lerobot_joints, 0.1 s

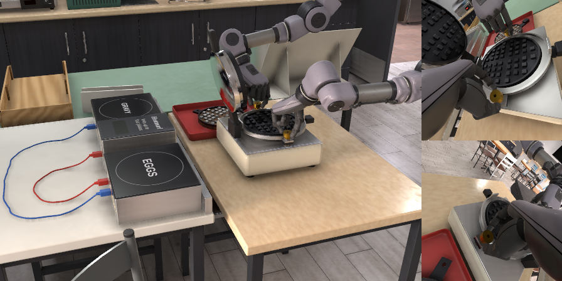R joints 32 5 47 -146 101 53, 485 -135 130, 1 1 -100, -55 84 0, 13, tips 14 26 124, 22 66 125, 5 43 69, -11 41 61, -27 38 56. L joints 8 3 82 -146 70 121, 476 99 130, -1 0 -100, -60 80 1, 13, tips 14 -27 124, 22 -68 125, 5 -43 68, -11 -40 61, -27 -38 55. Torso joints 635. Base. Camera 1026 1271 747, -23 -86 -45, -96 26 0
{"right_j1.pos": 31.8, "right_j2.pos": 4.7, "right_j3.pos": 47.3, "right_j4.pos": -146.0, "right_j5.pos": 101.3, "right_j6.pos": 53.3, "right_grip.pos": 14, "right_thumb_x.pos": 13.7, "right_thumb_y.pos": 26.3, "right_thumb_z.pos": 124.3, "right_index_x.pos": 22.2, "right_index_y.pos": 66.2, "right_index_z.pos": 125.3, "right_middle_x.pos": 5.0, "right_middle_y.pos": 43.0, "right_middle_z.pos": 69.4, "right_ring_x.pos": -11.5, "right_ring_y.pos": 40.7, "right_ring_z.pos": 61.4, "right_little_x.pos": -27.2, "right_little_y.pos": 38.0, "right_little_z.pos": 55.5, "left_j1.pos": 8.0, "left_j2.pos": 3.1, "left_j3.pos": 82.4, "left_j4.pos": -145.8, "left_j5.pos": 70.0, "left_j6.pos": 121.1, "left_grip.pos": 14, "left_thumb_x.pos": 14.0, "left_thumb_y.pos": -27.2, "left_thumb_z.pos": 124.1, "left_index_x.pos": 22.3, "left_index_y.pos": -67.6, "left_index_z.pos": 125.3, "left_middle_x.pos": 5.0, "left_middle_y.pos": -43.2, "left_middle_z.pos": 68.3, "left_ring_x.pos": -11.4, "left_ring_y.pos": -40.2, "left_ring_z.pos": 61.1, "left_little_x.pos": -27.2, "left_little_y.pos": -37.9, "left_little_z.pos": 55.3, "t1.pos": 634.7, "forward.pos": 0.0, "left.pos": 0.0, "turn_left.pos": 0.0}

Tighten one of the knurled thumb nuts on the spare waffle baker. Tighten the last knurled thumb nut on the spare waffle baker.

{"right_j1.pos": 38.8, "right_j2.pos": 1.5, "right_j3.pos": 37.5, "right_j4.pos": -159.0, "right_j5.pos": 107.8, "right_j6.pos": 33.0, "right_grip.pos": 0, "right_thumb_x.pos": 15.2, "right_thumb_y.pos": 31.7, "right_thumb_z.pos": 123.8, "right_index_x.pos": 22.2, "right_index_y.pos": 61.6, "right_index_z.pos": 124.8, "right_middle_x.pos": 5.0, "right_middle_y.pos": 43.6, "right_middle_z.pos": 74.5, "right_ring_x.pos": -10.8, "right_ring_y.pos": 40.2, "right_ring_z.pos": 65.8, "right_little_x.pos": -26.7, "right_little_y.pos": 38.0, "right_little_z.pos": 59.5, "left_j1.pos": 2.7, "left_j2.pos": 0.5, "left_j3.pos": 90.9, "left_j4.pos": -158.7, "left_j5.pos": 62.6, "left_j6.pos": 144.1, "left_grip.pos": 9, "left_thumb_x.pos": 15.0, "left_thumb_y.pos": -28.7, "left_thumb_z.pos": 124.1, "left_index_x.pos": 22.3, "left_index_y.pos": -63.6, "left_index_z.pos": 125.3, "left_middle_x.pos": 5.0, "left_middle_y.pos": -43.6, "left_middle_z.pos": 74.6, "left_ring_x.pos": -11.6, "left_ring_y.pos": -40.3, "left_ring_z.pos": 65.8, "left_little_x.pos": -27.5, "left_little_y.pos": -37.9, "left_little_z.pos": 59.5, "t1.pos": 634.7, "forward.pos": 0.0, "left.pos": 0.2, "turn_left.pos": 0.0}
